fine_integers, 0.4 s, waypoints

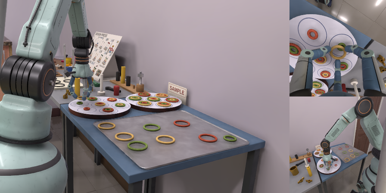R 302 324 61, 0 0 -100, 21 98 0, 43, tips 0 -29 146, 26 15 146, -27 15 146. Base. Camera -294 -832 419, 62 74 -26, 78 -63 5
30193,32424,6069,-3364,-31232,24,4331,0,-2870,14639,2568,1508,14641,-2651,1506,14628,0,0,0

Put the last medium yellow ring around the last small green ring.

29405,33370,5469,-3370,-31162,-37,2864,0,-2601,14571,2302,1345,14557,-2333,1338,14540,-2,4,1
